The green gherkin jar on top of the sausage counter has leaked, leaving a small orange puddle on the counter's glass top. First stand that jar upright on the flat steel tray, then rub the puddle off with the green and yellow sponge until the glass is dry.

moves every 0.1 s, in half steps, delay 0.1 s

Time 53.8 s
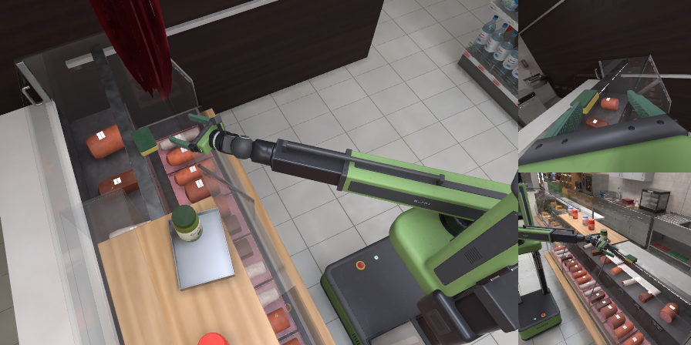C560 R425766448417527549551500586098e505748408

hold
hold
hold
hold
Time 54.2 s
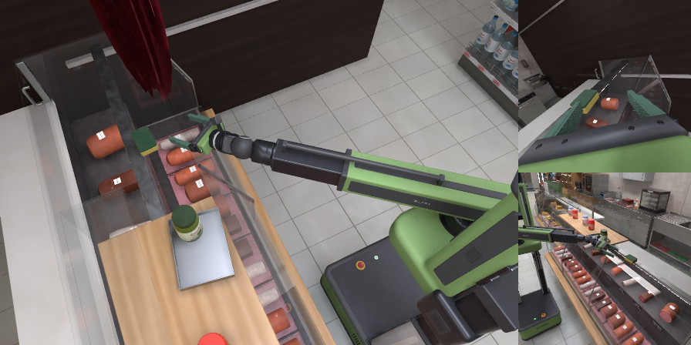C560 R425766448417527549551500586098e505748408

hold
hold
hold
hold
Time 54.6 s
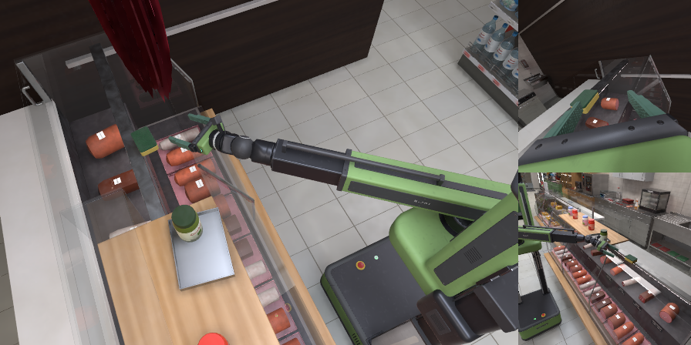C560 R425766448417527549551500586098e505748408

done
